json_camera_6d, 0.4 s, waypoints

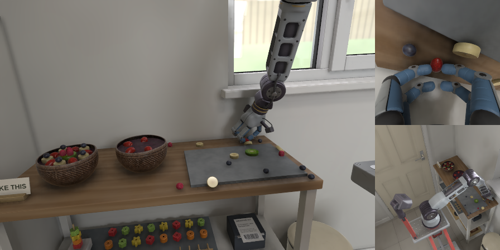R 225 53 882, -23 72 66, -84 19 -51, 16, tips 18 -17 130, 18 15 130, -18 13 130, -18 -13 130. Camera 329, -5 -96 -29
{"arm": {"position": [0.225, 0.053, 0.882], "rotation": [0.493, 0.669, -0.556, -0.838, 0.194, -0.510], "gripper": 0.016, "thumb": [0.018, -0.017, 0.130], "index": [0.018, 0.015, 0.130], "middle": [-0.018, 0.013, 0.130], "ring": [-0.018, -0.013, 0.130]}}

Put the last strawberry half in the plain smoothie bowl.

{"arm": {"position": [0.225, 0.034, 0.858], "rotation": [0.512, 0.665, -0.544, -0.823, 0.200, -0.531], "gripper": 0.000, "thumb": [0.018, -0.015, 0.129], "index": [0.018, 0.010, 0.129], "middle": [-0.018, 0.011, 0.129], "ring": [-0.018, -0.011, 0.129]}}
